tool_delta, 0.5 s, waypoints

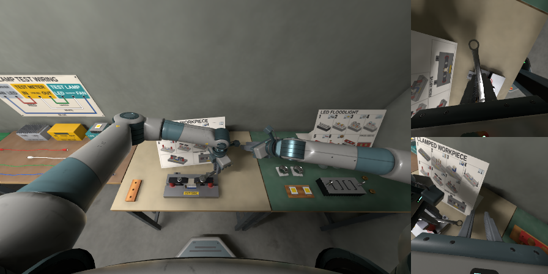R 209 566 444, -36 70 61, 86 0 50, 28. L 62 677 364, 0 100 0, 48 0 -88, 17. Base. Head 0 48. Camera 793, 0 75 67, 100 0 0

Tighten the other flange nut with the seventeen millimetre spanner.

R500500500 L497525499499500530483 B500500500
